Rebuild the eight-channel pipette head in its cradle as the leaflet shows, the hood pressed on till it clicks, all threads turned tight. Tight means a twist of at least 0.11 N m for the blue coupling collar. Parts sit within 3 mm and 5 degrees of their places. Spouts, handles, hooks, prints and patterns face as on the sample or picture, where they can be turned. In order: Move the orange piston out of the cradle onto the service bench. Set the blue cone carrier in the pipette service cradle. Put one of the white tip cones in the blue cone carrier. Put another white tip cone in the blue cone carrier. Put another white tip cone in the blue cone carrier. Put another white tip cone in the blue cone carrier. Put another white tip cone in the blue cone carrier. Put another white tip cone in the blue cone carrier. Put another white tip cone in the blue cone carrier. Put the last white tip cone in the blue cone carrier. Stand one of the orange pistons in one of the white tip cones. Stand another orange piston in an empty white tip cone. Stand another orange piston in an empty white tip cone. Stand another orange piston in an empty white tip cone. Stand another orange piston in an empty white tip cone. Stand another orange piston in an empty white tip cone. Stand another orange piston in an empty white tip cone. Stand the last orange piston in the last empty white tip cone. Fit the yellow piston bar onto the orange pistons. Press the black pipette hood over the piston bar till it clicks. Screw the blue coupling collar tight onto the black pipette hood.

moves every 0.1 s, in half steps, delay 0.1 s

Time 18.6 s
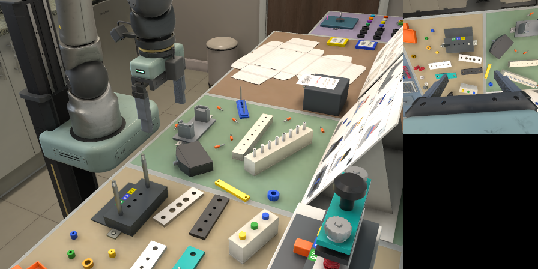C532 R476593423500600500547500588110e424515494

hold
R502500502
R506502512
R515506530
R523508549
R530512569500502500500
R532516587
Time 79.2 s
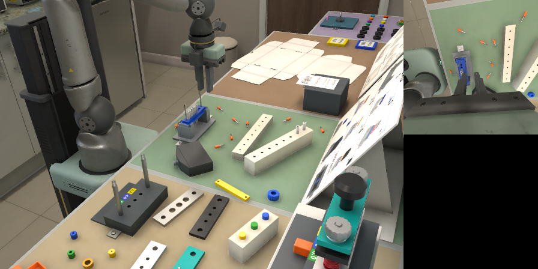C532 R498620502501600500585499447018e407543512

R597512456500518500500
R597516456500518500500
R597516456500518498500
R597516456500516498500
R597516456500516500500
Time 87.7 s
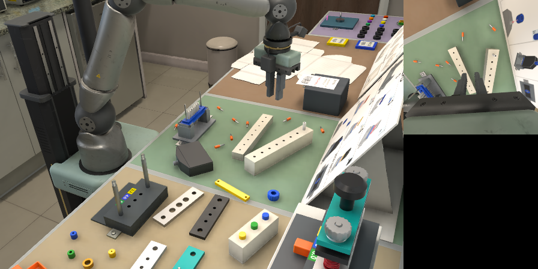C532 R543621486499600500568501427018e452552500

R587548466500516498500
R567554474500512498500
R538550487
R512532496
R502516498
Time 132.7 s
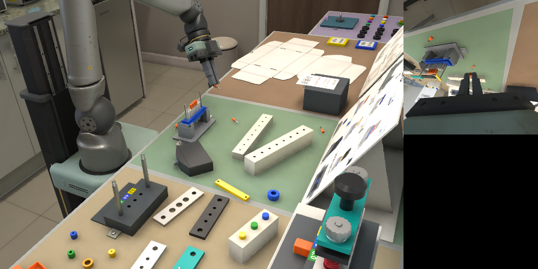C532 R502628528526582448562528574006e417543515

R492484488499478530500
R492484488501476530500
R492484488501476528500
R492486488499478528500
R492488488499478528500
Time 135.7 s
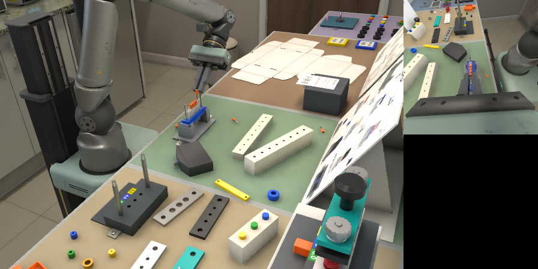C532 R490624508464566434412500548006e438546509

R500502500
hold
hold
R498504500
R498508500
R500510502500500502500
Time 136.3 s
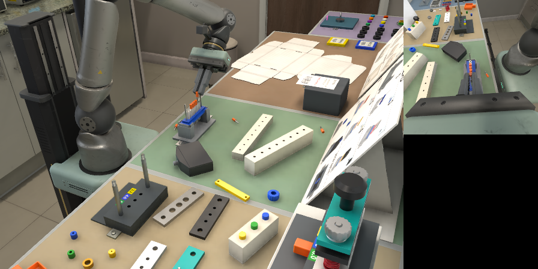C532 R490625508464566434412500548006e438546509

R500510502
R500506500e506502492
hold
hold
hold
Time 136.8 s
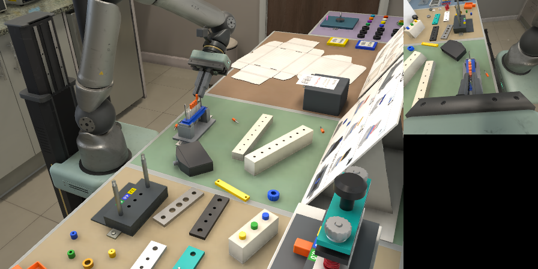C532 R489627508464566434412500548006e440547508

hold
R500506498506500496500
R500512498512500494500
R498516498510500496500
R500518500504500498500
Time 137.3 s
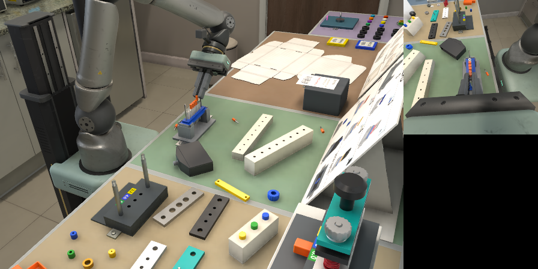C532 R489628508465570437412499548006e438546508

R500512500
hold
hold
R500500500
hold
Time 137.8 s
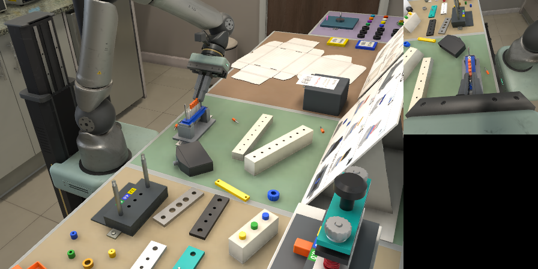C532 R489630508466571438412500548006e438546508

hold
hold
R500500500500500500512
hold
hold
hold
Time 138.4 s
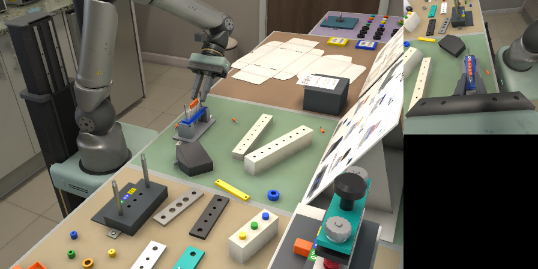C532 R489630508466571438412499548018e438546508

R500498500
R500488500
R498474500
R490450498500494500500
R478434499500488500500
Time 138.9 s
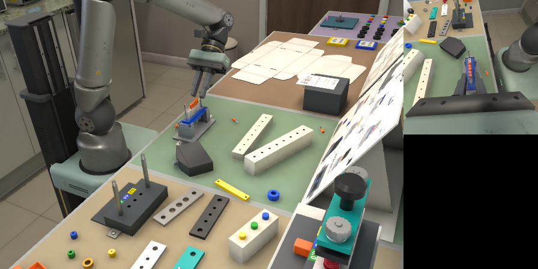C532 R489626508466571438412499548018e436546509

R460470499498478500500
R448522499498472500500
R446558499500472500500
R452576499500474500500
R464584499500480500500
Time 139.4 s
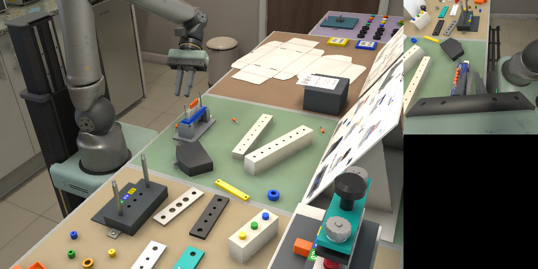C532 R477628507481571432404500527018e417543515

R474584501500486500500
R486568500500492500500
R496546502
R498522502
R500508500502500500500
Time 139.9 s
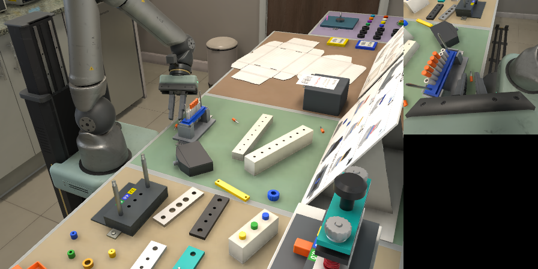C532 R472645507488570430402500517018e421544514

R500500500
hold
hold
hold
R500512500
R500522500
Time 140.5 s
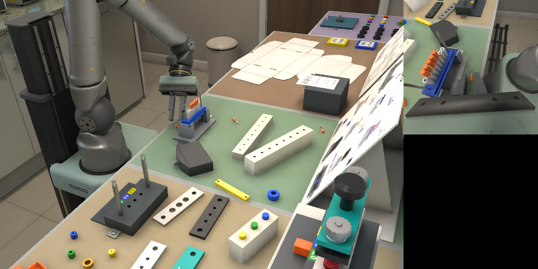C532 R472646507488571430402500517018e422544514

R500518500
R500510500
hold
R500502500
R500500500500500500482
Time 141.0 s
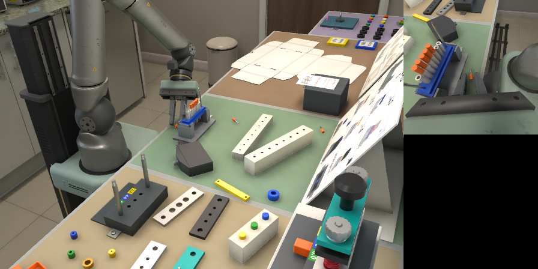C532 R472650507488571430402500517018e426544513

R500500500
hold
hold
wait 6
Re496500506
R500498500
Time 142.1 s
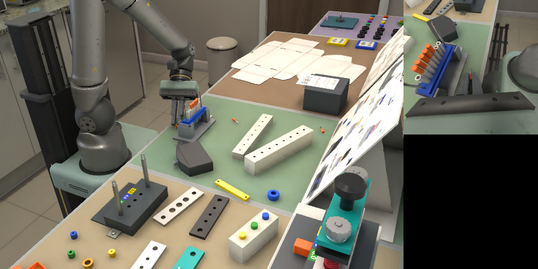C532 R472650507488571430402500517006e426544513

R500482502
R500464498504502498500
R502442496514504494500e418494496
R506428492524504491500
R506438492532504489500
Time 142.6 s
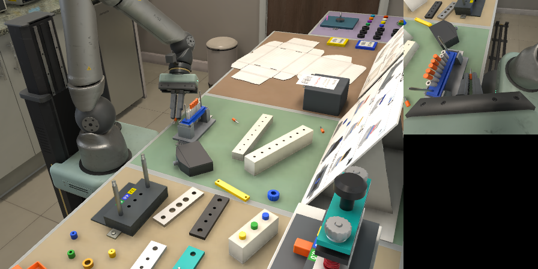C532 R472642507488574434402501519006e415543513

R508454490534506487500
R510468490534506487500
R508476492534506487500
R508480492534506487500
R508482492536506487500e462510487
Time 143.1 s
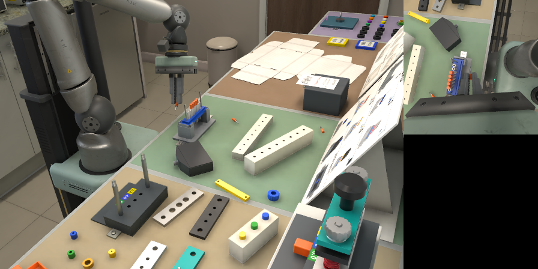C532 R474630505494591458403505524006e393545512

R510484492536504487500e469508471
R510486492534504487500e473508459
R508490492536506487500e477508455
R508490492536506487500e477510453
R510490492536506487500e481510462
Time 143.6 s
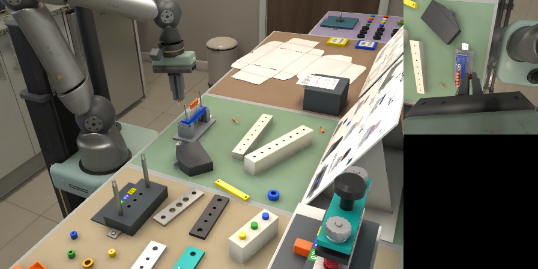C532 R477626502506600494405507532006e385548504

R510490492536506487500
R510490490534506487500
R508488490534506487500
R510490492536506487500
R510490492536506487500
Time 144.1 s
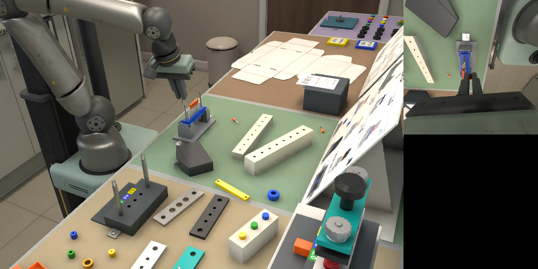C532 R479623500518595527408507539006e380550497

R510492490534506487500
R508494490534504487500
R508498490536504487500
R508500490534506487500
R508510492528506491500
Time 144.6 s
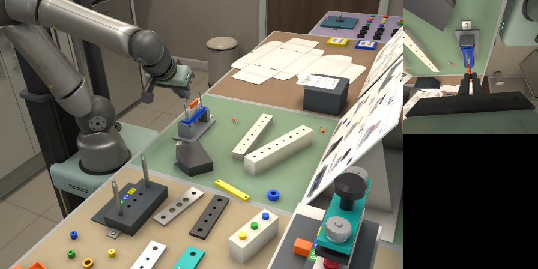C532 R482621497531577555411503546006e380551490

R506520494518504494500
R502522498510500496500
R500516500
hold
R500502500
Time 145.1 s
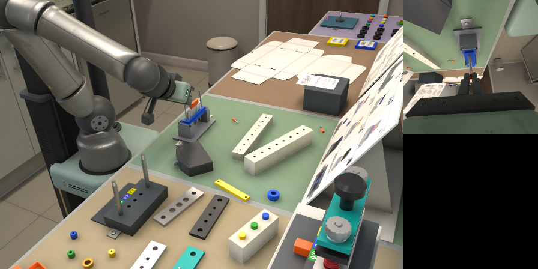C532 R483625496537566566412501548006e383551486

hold
hold
R498504498
R498508498
R500510500
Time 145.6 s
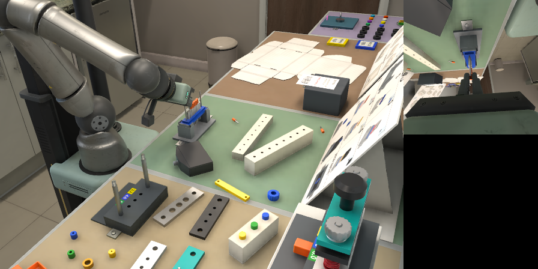C532 R483626496537566566412501548006e383551486

R500510500
hold
hold
hold
R500506502494500504500
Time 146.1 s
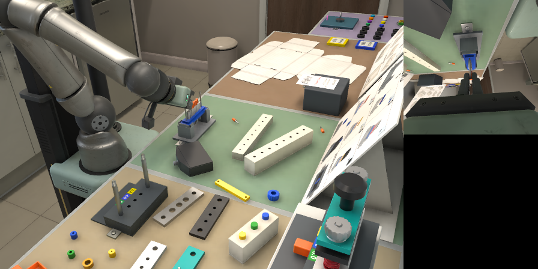C532 R483627496537566566412501548006e384551486

R502512502488500506500
R502516502
R500518500
hold
hold
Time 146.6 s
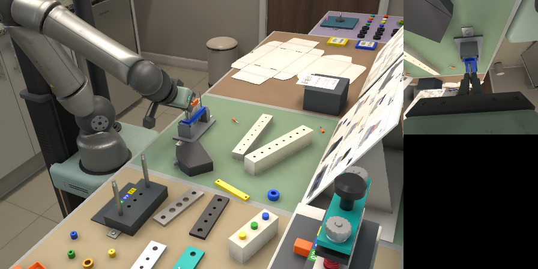C532 R483630496535570562412501548006e386550487

hold
R500502500498500502512
hold
hold
hold
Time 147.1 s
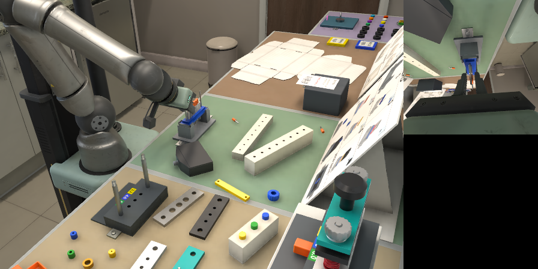C532 R483631496534571562412501548018e386550488

R500490502
R502474502498500500500
R506460504490496500500
R514454508478490499500
R518462512468486499500
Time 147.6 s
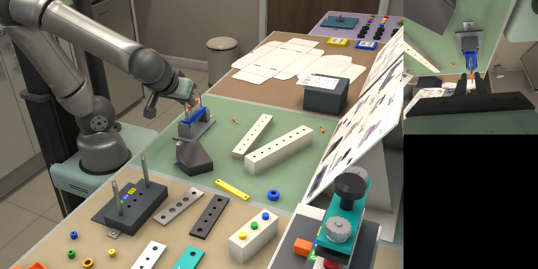C532 R484624497533574558411503546018e384550489

R520478512466486501500
R520492512466486501500
R520498512466486501500
R520502510466486499500
R522506509466486499500
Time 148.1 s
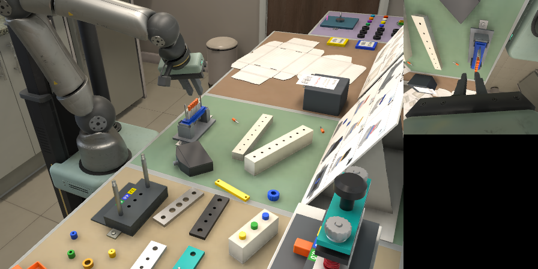C532 R490620500526590535406516530018e386548493

R520508510466484501500
R522510509466484501500
R522512509466486499500
R522514511466486499500
R522514509466486501500
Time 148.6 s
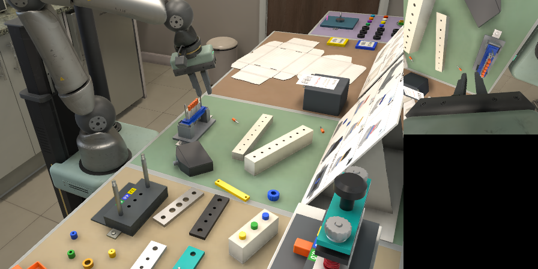C532 R496623502524597508403523510018e393546498

R522512509466486501500
R522512509466486499500
R522514509466486499500
R522516509466486501500
R522516509466486501500
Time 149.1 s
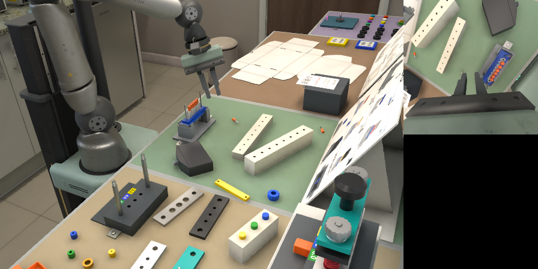C532 R501626505524595482403523491018e401544503

R522516511466486499500
R522516511466484499500
R524518509466484501500
R524520509466486501500
R524522511466486499500
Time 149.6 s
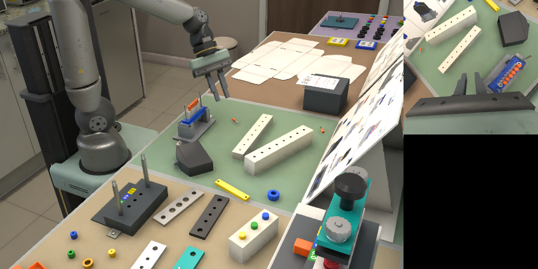C532 R508631508529584453406515469018e412543508

R524524511466486499500
R524532511466486501500
R524542511466486501500
R518546512474488499500
R510544508484492500500
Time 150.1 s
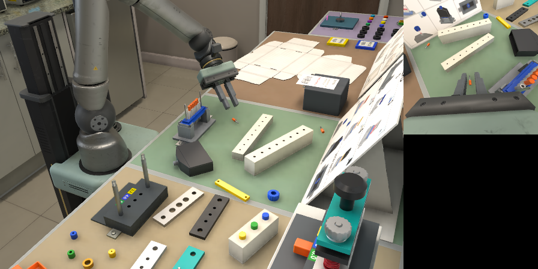C532 R514639511536567435411504455018e429545516

R504532502492496500500
R502516500
hold
hold
R500512500
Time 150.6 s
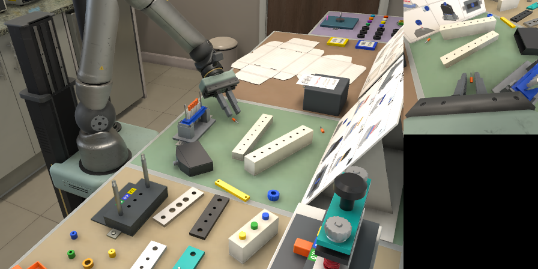C532 R516646512539561431413500451018e437547520

R500522500
R500518502
R498508502
R500504500
hold
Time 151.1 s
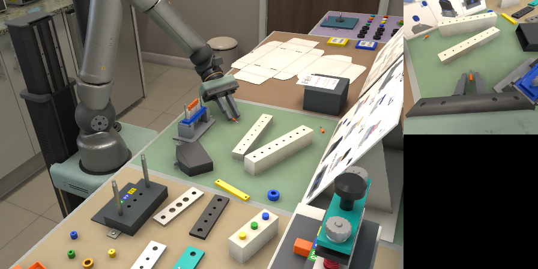C532 R516649512538562431413500451018e439547521

hold
R500500500500500500482
hold
hold
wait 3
R498482500
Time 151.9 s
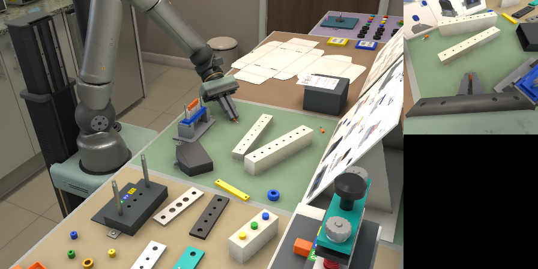C532 R516649512538562431413500451006e439547521

R496462498504502500500
R490442494514506500500
R484430490524510499500
R476438487530514499500
R476456485532516501500
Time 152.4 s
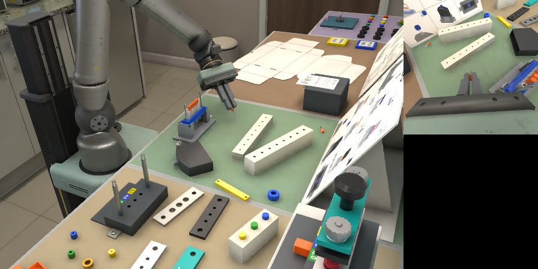C532 R514638511536568436411505455006e427544515

R476468487532516501500
R476474487532514501500
R476478487532514501500
R476482487534516499500
R476484489534516499500
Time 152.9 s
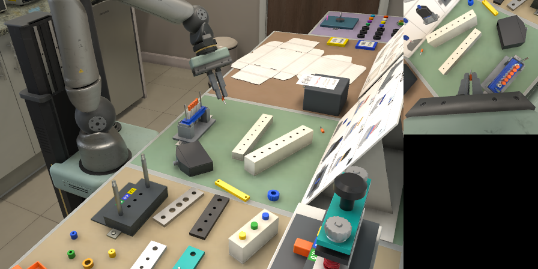C532 R507628507528585456405516472006e411543508

R476486489534514501500e461504475
R476488489532514501500
R476490489532516499500
R476490489532516499500
R478490487534514501500
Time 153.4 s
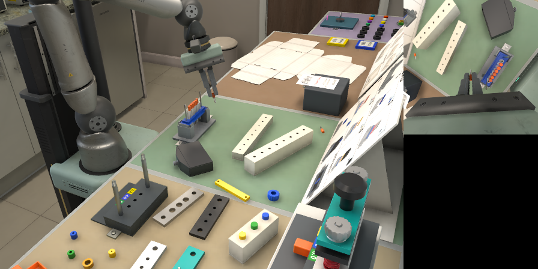C532 R500625504523595481403522492006e400544502

R478490489534514501500
R478490489532516501500
R476492489532516501500
R478492489534514499500
R478492489534514499500
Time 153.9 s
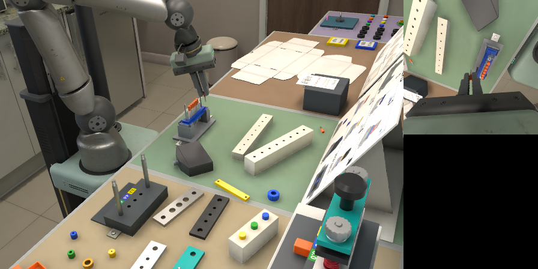C532 R494622500522597509403521514006e392546498

R478492489532516501500
R478492489532516501500
R478494489532514499500
R480496486532514499500
R480498488534514501500
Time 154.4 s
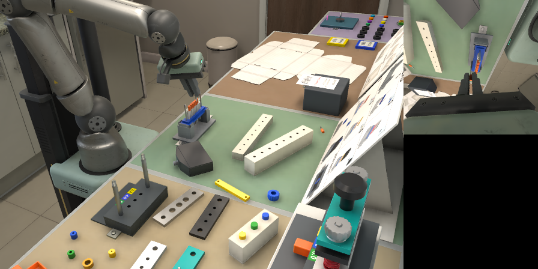C532 R488620497526590535407514533006e386548495

R480502488534514501500
R480510488530514499500
R486520490522512499500
R490526494514506500500
R496524498506502502500
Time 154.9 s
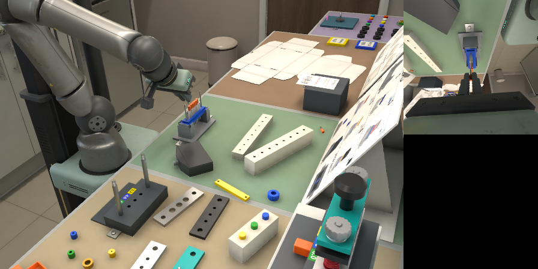C532 R482622494532577556412502547006e383550492

R500516498
R500508500500500500500
hold
hold
hold
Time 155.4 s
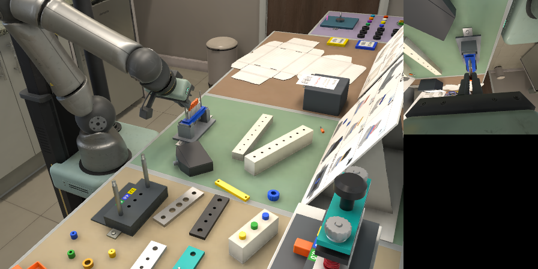C532 R482625494532575558412501548006e384550491

R500504498
R500506498
R500508500
R500510500
hold
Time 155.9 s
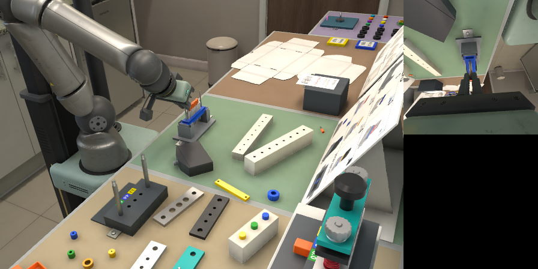C532 R482627494532575558412501548006e385549491

R500502500
hold
hold
R500506500494500504500
R500512502490500506500
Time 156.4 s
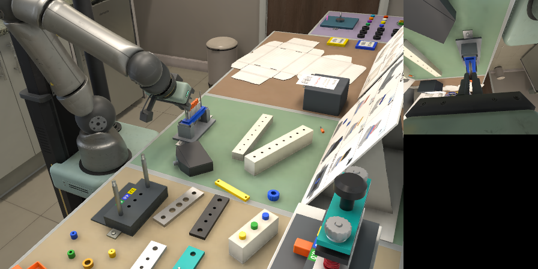C532 R482628494532575558412501548006e385549491

R502516502492500504500
R500518502
hold
hold
R500504500
